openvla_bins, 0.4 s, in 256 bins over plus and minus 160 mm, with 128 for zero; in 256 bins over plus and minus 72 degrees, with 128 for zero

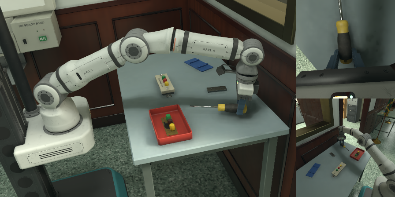R 331 34 1070, 1 81 59, 21 -58 79, 32. Base. Camera 1414, -12 -85 -51

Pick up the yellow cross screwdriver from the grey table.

97 131 83 140 146 163 71 128 128 128
